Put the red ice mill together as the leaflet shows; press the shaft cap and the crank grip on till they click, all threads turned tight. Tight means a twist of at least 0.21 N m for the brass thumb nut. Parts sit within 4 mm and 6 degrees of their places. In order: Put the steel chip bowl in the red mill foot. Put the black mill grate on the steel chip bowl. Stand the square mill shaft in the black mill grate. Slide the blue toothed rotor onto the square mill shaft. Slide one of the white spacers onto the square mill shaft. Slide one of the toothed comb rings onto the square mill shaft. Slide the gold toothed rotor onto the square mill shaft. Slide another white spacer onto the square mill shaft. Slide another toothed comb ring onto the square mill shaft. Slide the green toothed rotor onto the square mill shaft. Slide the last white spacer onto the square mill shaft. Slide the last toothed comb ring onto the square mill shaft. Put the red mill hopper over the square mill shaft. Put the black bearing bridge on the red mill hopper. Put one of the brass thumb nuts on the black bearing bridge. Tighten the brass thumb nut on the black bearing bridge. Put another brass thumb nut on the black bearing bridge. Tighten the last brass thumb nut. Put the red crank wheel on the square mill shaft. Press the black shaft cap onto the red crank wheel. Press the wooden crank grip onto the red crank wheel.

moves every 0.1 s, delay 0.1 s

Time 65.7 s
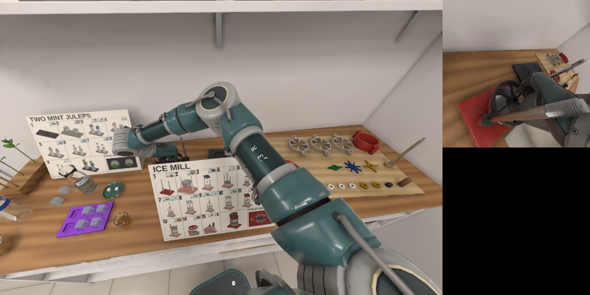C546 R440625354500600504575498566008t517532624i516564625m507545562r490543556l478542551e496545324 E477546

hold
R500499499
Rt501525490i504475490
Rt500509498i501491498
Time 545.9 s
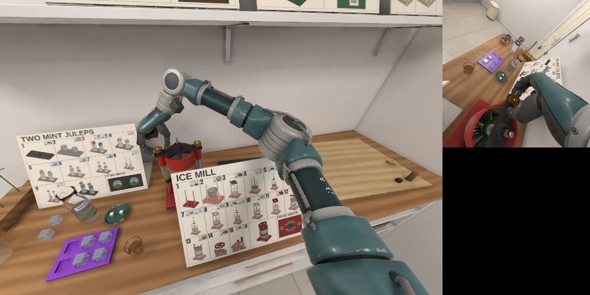C538 R441574350500600501409500459034t515522624i524571626m506571626r490540566l479540559e533549325 E486537

R499500498500476500500t500504501i500494500m500494500
R500500498500489499500t500504500i500494499m500494499
R501500499t500501500i500494500m500494500
Rt500499500i500495500m500499500
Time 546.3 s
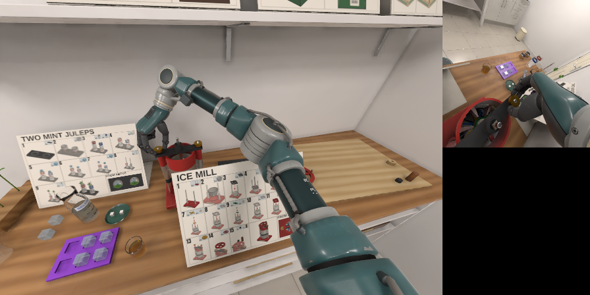C538 R442575350500600501425500433023t515526625i524564625m506565626r490540566l478539559e521550324 E486537

R500500499501501500500t500506498i500499499m500497498
Rt501515496i499496498m500493496r500500498l501501498
R501500499500504500500t502521494i498493497m500490496r500500497
R500499499500510500500t501515496i499493498m500491497l501501497
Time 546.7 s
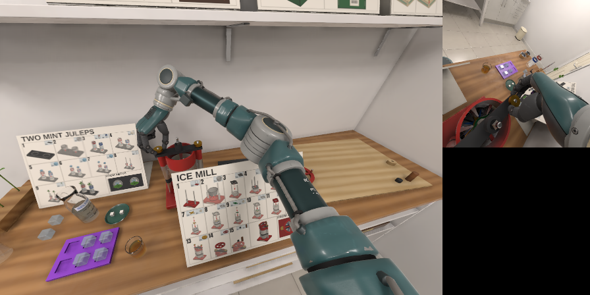C538 R442575350500600501425501434021t515528624i524563625m506565625r490540565l479539558e521549324 E486537

R500499499500520500500r500500497e520499503
R499499499500536499500r500500497l500500498
R499499499500550499500t501516496i498493498m499490496r500500497l500500498
R499499499501554500500t502518495i498492497m499488495r500500497l500500498
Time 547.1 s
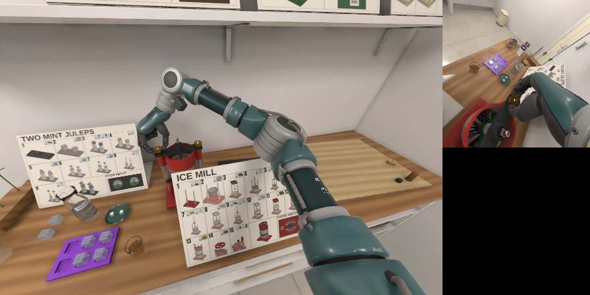C538 R442575350501600501406501466020t515528624i524563625m507565626r490540561l479540556e530549325 E486537

R499499499501552501500t502520494i498490497m499487495l500501498e531479496
R499499499501551501500r500501497l500501498
R499499499500551500500l500501498
R499499499500552500500l500501498
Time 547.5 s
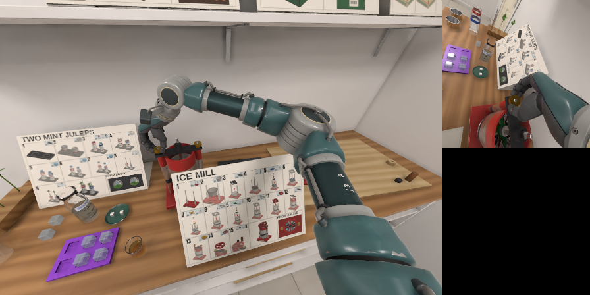C538 R441575350500600501407500538020t516529624i524563625m506565626r490541558l478541553e542542324 E486537

R499499499501552500500r500501499
R499500499501554500500e472475494
R499500499500556500500
R499500499500558500500r499501499e452480491
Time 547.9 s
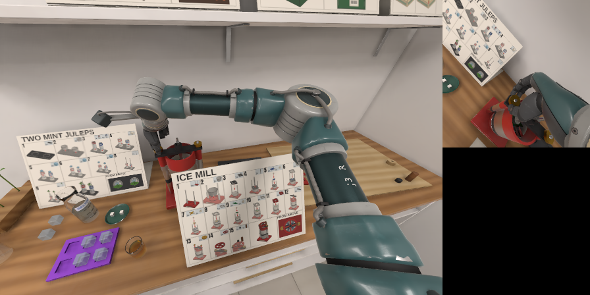C538 R441575350500600501458499591020t516529624i524563625m506565626r490542557l478542551e537532322 E486537

R499500499500558499500
R499500499500558499500
R500501499500558499500t501517494i498491497m500489495r500501499e445502487
R500501498500551500500t501520494m500488495
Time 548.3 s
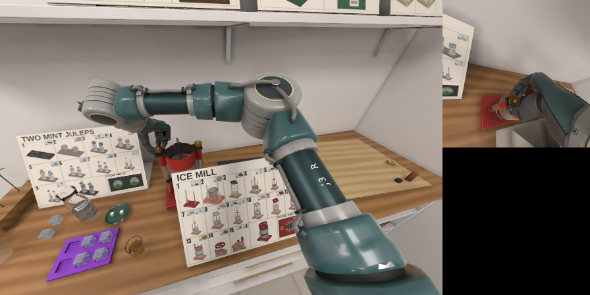C538 R441575351500600501537499593020t516529624i524562625m506565626r490542556l478542551e517526318 E486537

R500500498500536500500
R500500498500520500500
R500501498500508500500
hold
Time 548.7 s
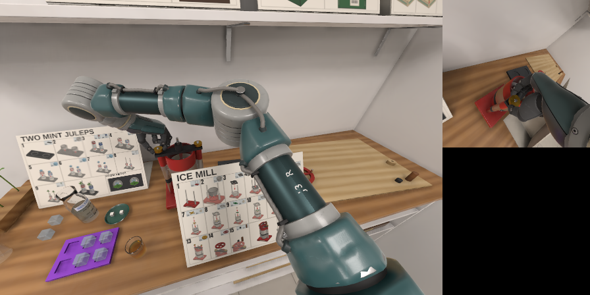C538 R441574351500600502575499567020t515529624i524562625m507565625r490543556l478542551e503528314 E486537

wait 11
Rt501517495i499492497m499490496
R499500498499497500500t500507498i499497499m500496498
R499500498499491500500t500499500i500501500m500501500
R500500498500482500500i500501500
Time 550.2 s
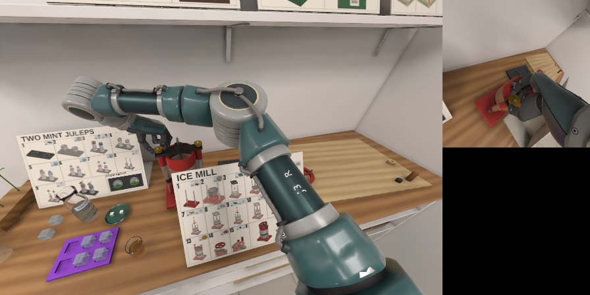C538 R441574351500600501574499567020t516529624i524563625m506565625r490543556l478542551e503528314 E486537

R500500498500466500500t500498500i500501500m500501500e530492508
R499500498500451500500t499498500i500501500m500502500
R500499498500444500500t499496500i500504500m500504500r500500501
R500499498500442501500t499495500i500506500m500505500r500499502l500500503e554504511
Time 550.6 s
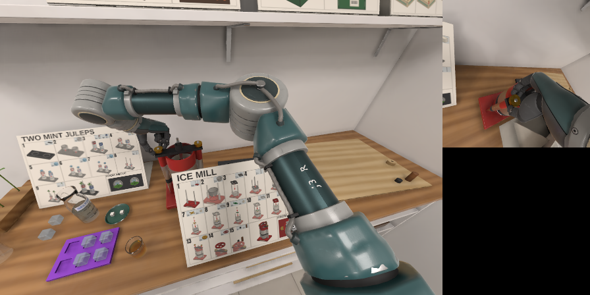C538 R441575350501600501539499592026t516526624i524566625m506568626r490543556l478542551e514526317 E486537

R500499498500442501500t500497500r500498506l501498505
R500498498500443501500t500499500i500502500m500501500r500499504l500499503
R501499499500445500500r500497504l501498504
R501499500500446501500r500498504l501499504e531524506
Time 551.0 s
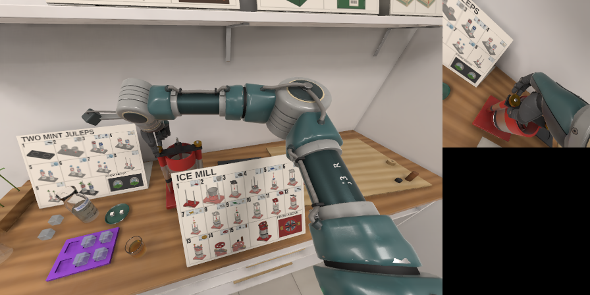C538 R441575350501600501459500591035t515522624i524572625m506573626r490541560l478540555e534529322 E486537

R500500500500448501500l501499503
R500499499500449501500l500500502
R500500499500450501500r500501501
R500500500499450500500r500501501
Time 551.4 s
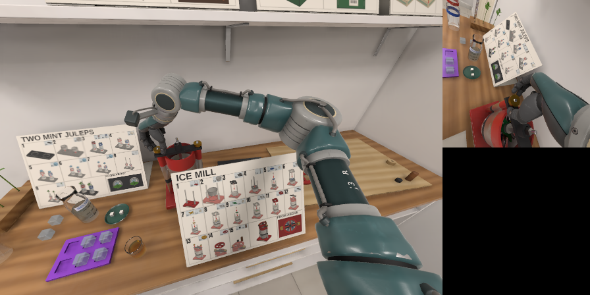C538 R441575350501600501408500540034t515522624i524571625m506572626r490539564l479539559e542540324 E486537

R500500500499448500500r500501501
R500500499500445500500r500500501
R500501498500448501500t500504500i500496500m500495500r500500501
R500500498500460501500t500505500i500495500m500494500
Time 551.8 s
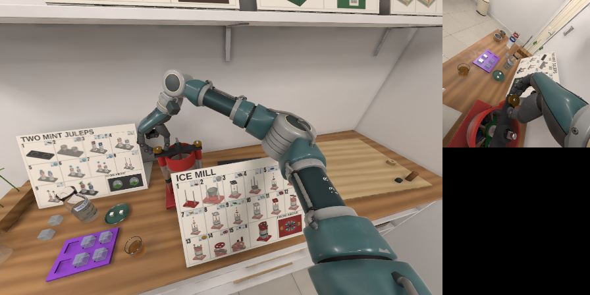C538 R442575350501600501405501468034t515522624i524571625m506572626r490540565l478539559e532549325 E486537

R500500498500476500500i500495500m500494500
R500500498501489499500t500504500i500494500m500494500
Rt500501500i500495500m500499499
R500500499501501499500t500499500i500494500m500500499
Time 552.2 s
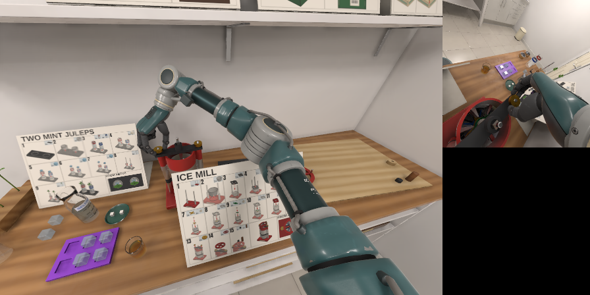C538 R442575350499600501425500434024t515527624i524565626m506566626r490540566l478539559e522550324 E486537

Rt500502500i499499500m500497499
R500500499500501500500t500510497i499496498m500492498r500500499l500500499
R500500499500503500500t501517496i498492497m499489497r500500497l501500497
R500499499500509500500t502522493i498489496m499487495
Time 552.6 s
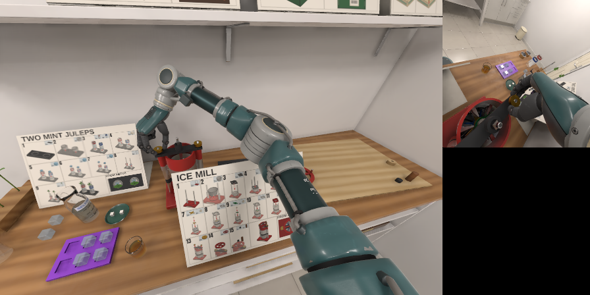C538 R442575350500600501425501434022t515527624i524563626m507566626r490540566l478539559e521550325 E486537

R500499499500520500500r500500497
R499499500500537500500r500500497l501500498e535498503
R499499500500550500500l501500498
R499499499501554500500t501520494r500500497l500500498
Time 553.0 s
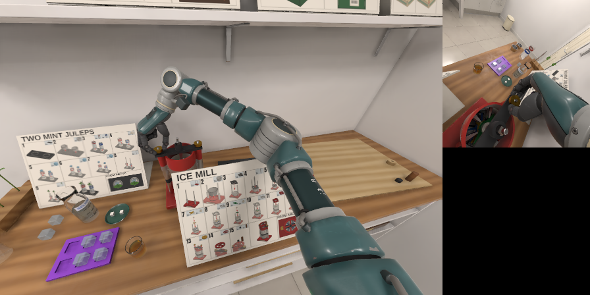C538 R442575350501600501410501457020t516529624i524562625m506565626r490540562l479539556e530550326 E486537

R499499500501553500500r500500497l500500498
R499499500500551500500e518475495
R499499500500551501500t500520494r500501498l500501498
R499499500501552500500
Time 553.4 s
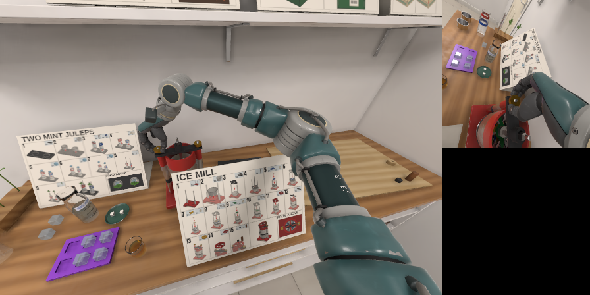C538 R441575350501600501404501529020t516529624i524562625m506565626r490540559l479539553e542543325 E486537

R499499499501553500500e483471494
R499500500501554500500m500487495r500501499l500501499
R500500500500556500500
R500500500500557500500e453481492
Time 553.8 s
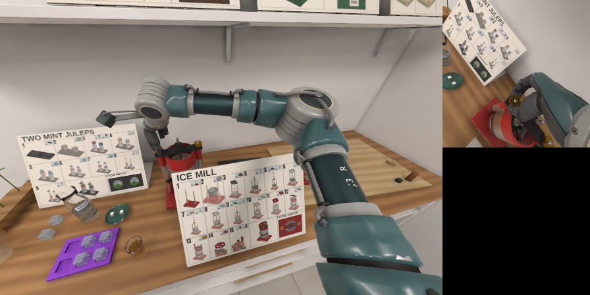C538 R441575350500600501449499586020t516529624i524562625m506565626r490541558l479541552e537532322 E486537

R500500499500558499500t500520493r499501499l500501499
R500500499500558499500
R500501499500558499500e445498485
R501501498500551499500
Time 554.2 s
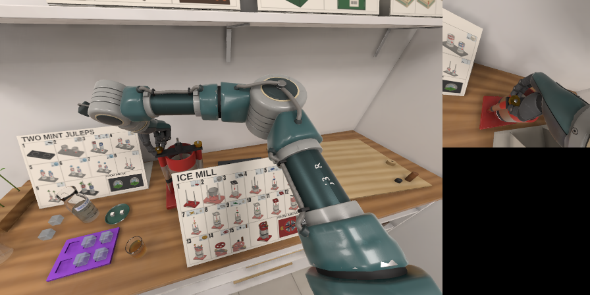C538 R441575351500600501528500596020t516529624i524562625m507565626r490542556l478542551e517527319 E486537

R501500497500536499500
R501501497500520500500
R501500497500508500500
R501500497500502500500
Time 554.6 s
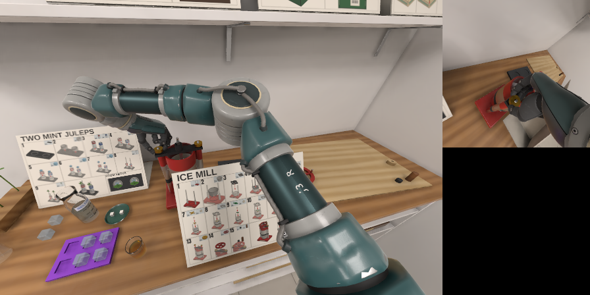C538 R441575351500600501574499568020t515529624i524562625m507565626r490542556l478542551e503527314 E486537

hold
hold
hold
hold
Ri499491497r500501499
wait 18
Rt499512497i499496499m499492497
R499500498499496500500t500501500i500499500m500499500
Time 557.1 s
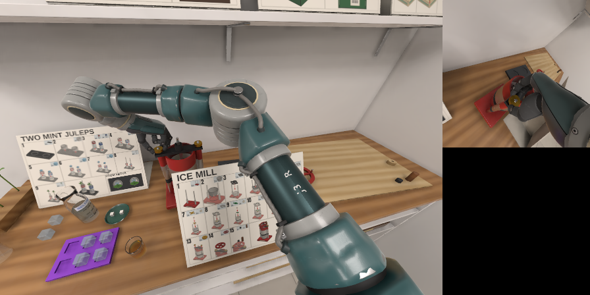C538 R441575351500600502575499566020t516529624i525562625m507565626r490543556l478542551e502528314 E486537

R499500498499490500500t500499500i500501500m500501500e506496501
R500500497500482501500t500498500i500501500m500501500
R500500498500466501500t499498500i500502500m500502500
R499500499500451500500t499498500i500502500m500502500e543495511
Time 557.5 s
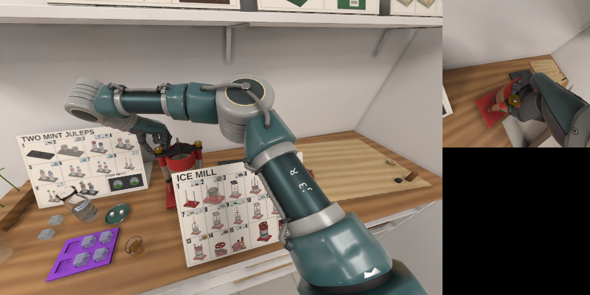C538 R441575350500600501563499578024t516526624i525565626m507567626r490543556l478542551e505526314 E486537

R499499499500443500500t499495499i499506499m500506499r500499502l500499501
R500499497500442500500t499495499i499506499m500504499r500498506l501498505e554503511
R500499498500442501500t499498500r500499505l500498504
R500499498500442501500i500501500r500498504l501498504
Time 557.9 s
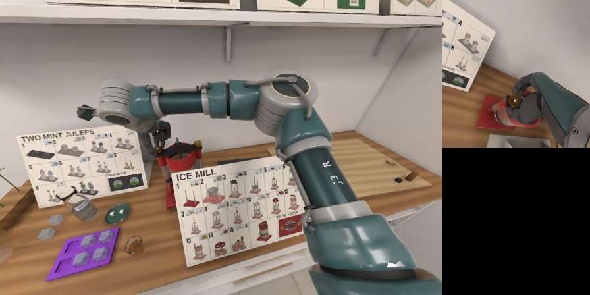C538 R441575350501600501489499599035t515522624i524571625m507572625r490541559l478540554e524525319 E486537

R500499499500444501500m500499500r500499505l500499504e542524508
R500499499500446501500l501499504
R500498499500448501500r500501503l500500503
R500499499500449501500
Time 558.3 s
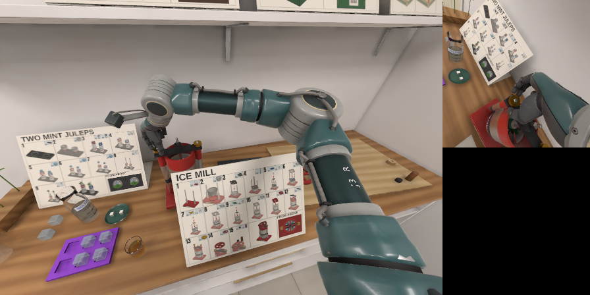C538 R441575350501600501422500563034t515522624i524571625m507571625r490540565l479539558e540533322 E486537

R500499499500449501500r500500501
R500500499500449501500
R500500499500448500500
R501500499500446500500
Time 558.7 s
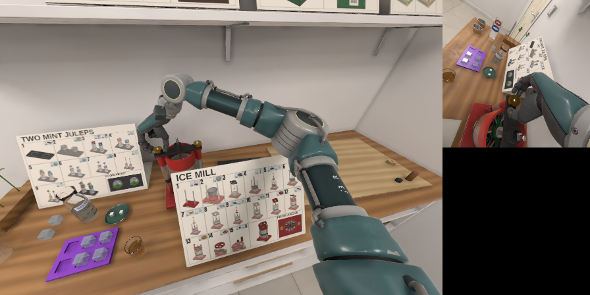C538 R441575350500600501400500496034t515522624i524571625m507571625r490540566l478539559e540545325 E486537

R500500499500448500500t500504500i499498500m500496500
R500501498500460500500t500505500i499496500m500495500
R500500498500476500500m500495500
R501500499500490500500t500504500i500497500m500495500
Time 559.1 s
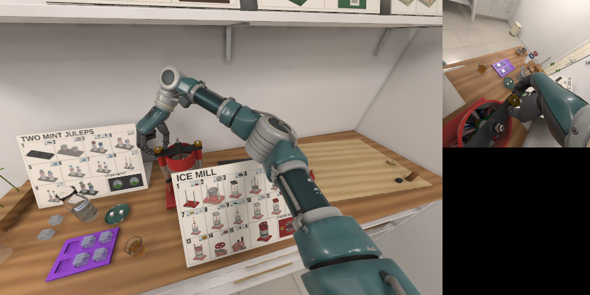C538 R442575350500600501422500438027t515526624i523568625m507567625r490540566l478539559e525550325 E486537

Rt500499500i500497500m499500500
Rt500499500i500497501
Ri500497500m500500499
R499500498501501499500i500495500
